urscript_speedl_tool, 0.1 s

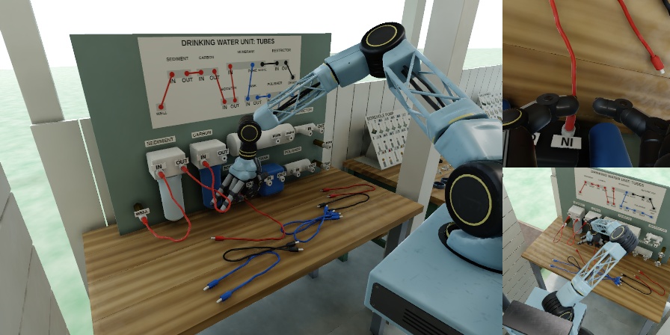R -40 533 947, -10 99 6, -75 -3 -66, 17, tips 0 -21 158, 30 125 157, 0 18 160, -30 122 160. Base. Camera 636, -1 39 92, 100 3 0

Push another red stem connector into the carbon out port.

speedl(in_tool([0.111, 0.159, 0.050, -0.08, 0.07, -1.24]), a=5)
rq_move(243)
set_thumb([0.000, 0.012, 0.004])
set_index([0.000, 0.000, 0.000])
set_middle([0.000, 0.000, 0.000])
set_ring([0.000, 0.000, 0.000])
set_base([0.000, 0.000, 0.00])
